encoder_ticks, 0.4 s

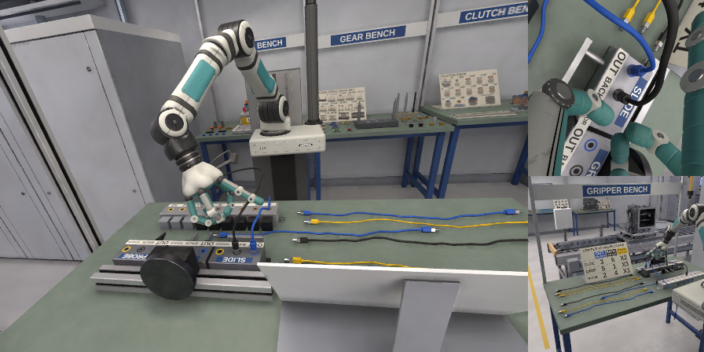R joints 19 37 87 31 59 -13, 672 -96 146, 17 41 -90, 92 -39 0, 17, tips 0 -17 132, 100 -33 140, 11 13 131, -6 15 130, -99 -33 141. Torso joints 659. Base. Camera 1152 87 473, -90 -14 -41, -10 99 -11
2266,2468,3036,2401,2714,1895,17,0,-17,132,100,-33,140,11,13,131,-6,15,130,-99,-33,141,659,0,0,2048

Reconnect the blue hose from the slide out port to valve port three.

2340,2333,3121,2529,2792,1701,31,0,-25,133,111,-36,132,14,19,133,-15,20,133,-113,-37,129,659,0,0,2048
